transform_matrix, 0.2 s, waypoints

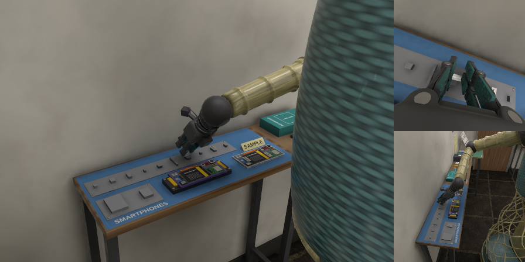R 666 -257 43, 61 -16 -77, -25 -97 1, 21. Camera -2 550 636, 55 -70 -46, -78 -62 2
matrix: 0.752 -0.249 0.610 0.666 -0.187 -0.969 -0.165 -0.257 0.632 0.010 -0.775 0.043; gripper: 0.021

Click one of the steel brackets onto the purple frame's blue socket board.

matrix: 0.752 -0.249 0.611 0.667 -0.186 -0.969 -0.165 -0.256 0.633 0.011 -0.774 0.043; gripper: 0.017
